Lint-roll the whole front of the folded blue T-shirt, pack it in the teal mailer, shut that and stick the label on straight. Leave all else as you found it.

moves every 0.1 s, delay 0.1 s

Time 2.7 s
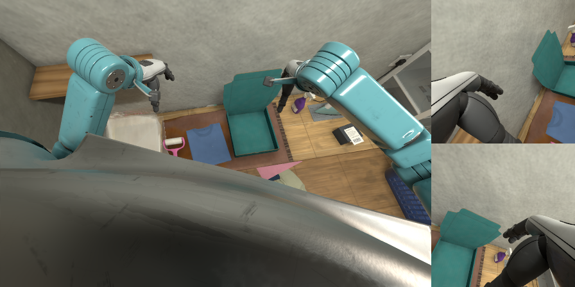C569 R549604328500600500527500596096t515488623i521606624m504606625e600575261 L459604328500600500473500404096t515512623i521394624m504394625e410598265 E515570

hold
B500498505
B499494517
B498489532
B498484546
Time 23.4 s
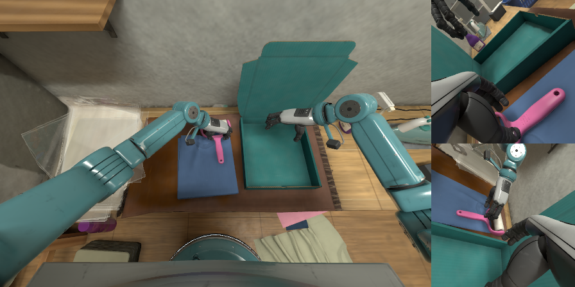C565 R560631323499600501413499550090t515494624i521599625m504599625e606590246 L504661331500600504401500486040t515481624i521426625m504425626e441590274 E500565

L500521503499500500500
L500519501
L500517501
L500514503
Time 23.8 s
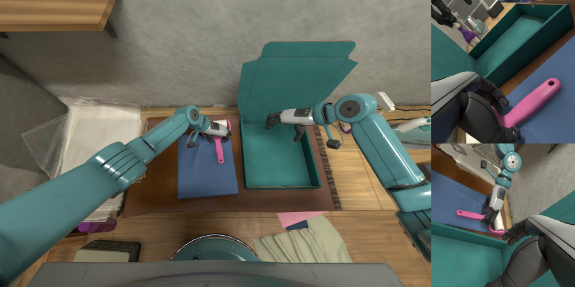C565 R560631322500600500413499550090t515494624i521599625m504599625e606590246 L504670332500600503401500486040t515481624i521426625m504425626e452586277 E500565

L500512501
L500507499
hold
hold
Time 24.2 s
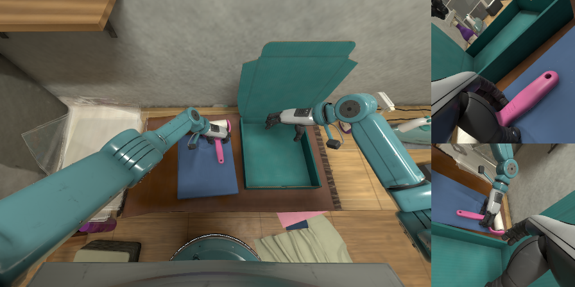C565 R560631323500600501413499550090t515494624i521599625m504599625e606590246 L504674333500600504401501486040t515481624i521427625m504426625e459581280 E500565

Li500499501
Lt501500500
Li501498501
Lm499499500
hold
Li500497500
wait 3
Li500497500
Lm501500500
hold
Li501497501
L499501499m500500501e491506497
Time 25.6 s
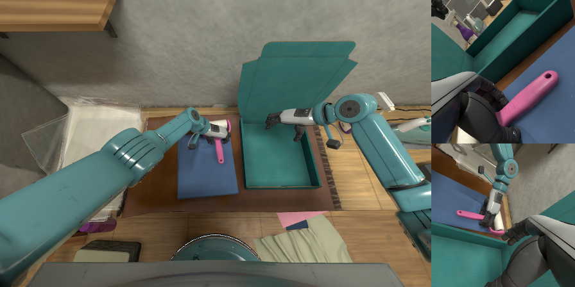C565 R560631323499600501413499550090t515494624i521599625m504599625e606590246 L504674333500600504401501486040t515481624i521426625m504426625e460581280 E500565

Lt500499501e487509496
L499501498i500497501e491506497
Le497502498
Lt500501500
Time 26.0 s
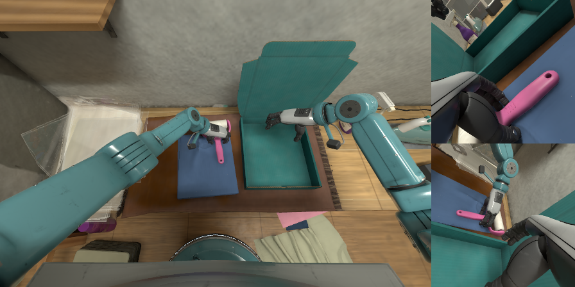C565 R560631322499600501413499550090t515494624i521599625m504599625e606589246 L504673333500600504401500486040t515480625i522425626m504425626e456583279 E500565

L500502498t500501499
Lm500501499
Li499498500
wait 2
Li500499500
Lt500496500i500505500m500505500
Li500506500
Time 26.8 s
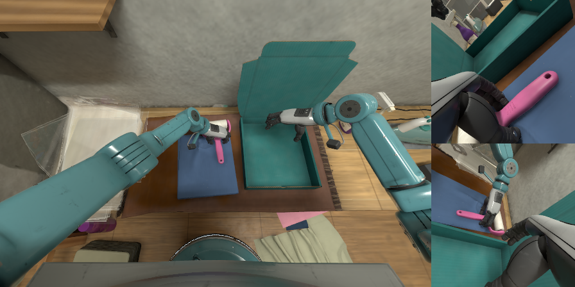C565 R560631322499600501413499550090t515494624i521599625m504599625e606590246 L504673333500600504401500486039t515480624i521426626m504427625e456583279 E500565

Lt500496500
Lt500496500i500507499m500505500
Li500507499
Lt500496500m500505500
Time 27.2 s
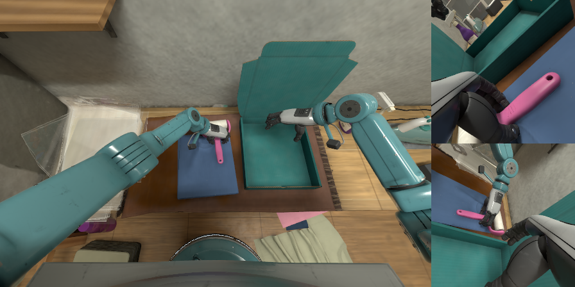C565 R560631322499600501413499550090t515494624i521599625m504599625e606590246 L504673333500600504401500486029t515476624i521432625m504432625e456583279 E500565

Lt500501500i500505500m500499500
Li500504500
Li500505500
Li500506500
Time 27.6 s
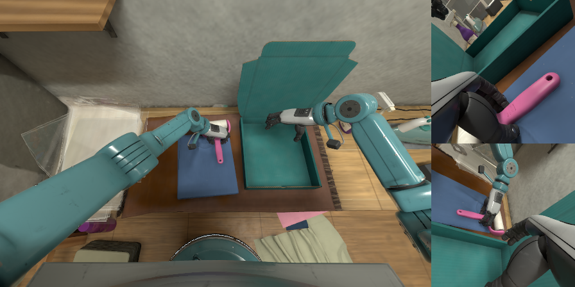C565 R560631322499600501413499550090t515494624i521599625m504599625e606590246 L504673333500600504401500486028t515477624i521435626m504432625e456583279 E500565

Li500507500
Li500508499
Lt500492499i500508497m500503499
Lt502478495i500515494m500508498
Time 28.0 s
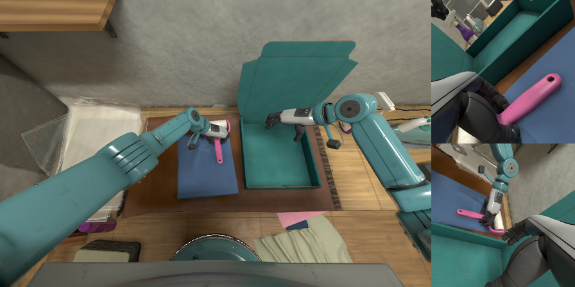C565 R560631322499600501413499550090t515494624i521599625m504599625e606590246 L504673333500600503401501486027t515477624i521439626m504432625e456583279 E500565

Lt503467489i499522490m500511496
Lt504465486i498524489m500511496
Li498524489m500511496
hold
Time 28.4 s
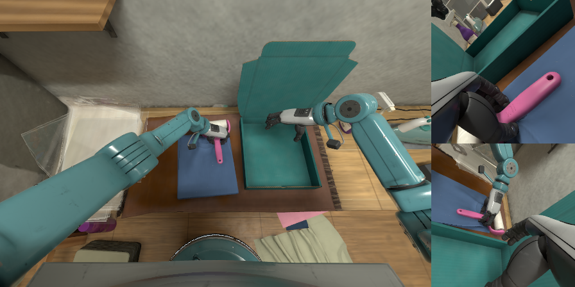C565 R560631322499600501413499550090t515494624i521599625m504599625e606590246 L504673333500600504401500486021t516474624i526441625m504434625e456583279 E500565

Lt503466486i493523490
Lt503465486i495525489m500512496
hold
hold
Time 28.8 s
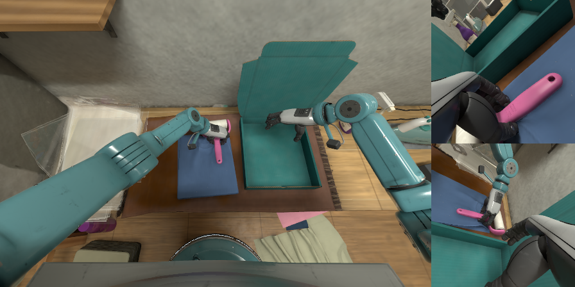C565 R560631322499600501413499550090t515494624i521599625m504599625e606590246 L504673333500600503401500486021t515474624i524441626m504435625e456583279 E500565

hold
Lt504477490i497518492m500507498
Lt503481492i497515494m500505499
Lt502487496i498511496m500503500
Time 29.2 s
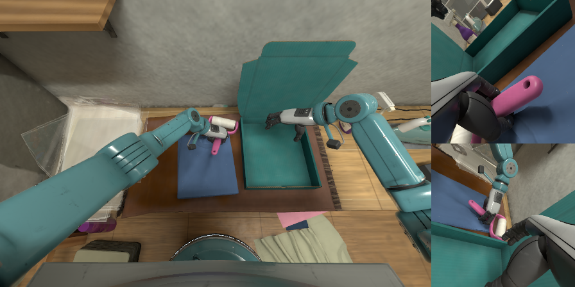C565 R560631322499600501413499550090t515494624i521599625m504599625e606590246 L504673333500600503401500486000t515461622i523450624m504443623e456583279 E500565

Lt502488496i497511496
Lt502487496m500503499
Lt503486496
Lt503484495i499513495m500504499
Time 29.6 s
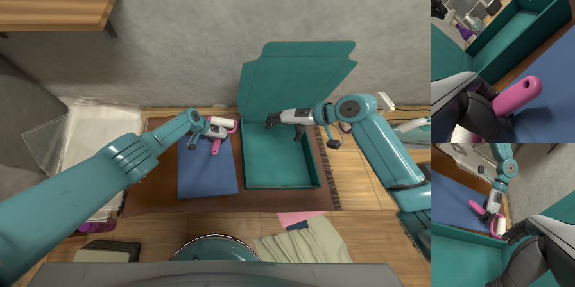C565 R560631322499600501413499550090t515494624i521599625m504599625e606590246 L504673333499600503401500486000t514462622i520450624m504444623e456583279 E500565

Lt504480493i500515494m501505499
Lt505477490i500518492m501504499
Lt506474489i502520491m500505499
Lt506473487i501521489m500505498
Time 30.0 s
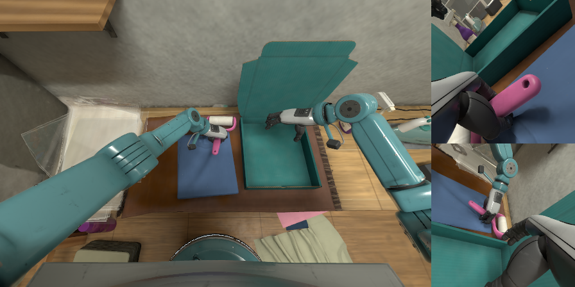C565 R560631322499600501413499550090t515494624i521599625m504599625e606590246 L504673333499600503401500486000t513459622i519452624m505449622e456583279 E500565

hold
Li498521489
hold
hold
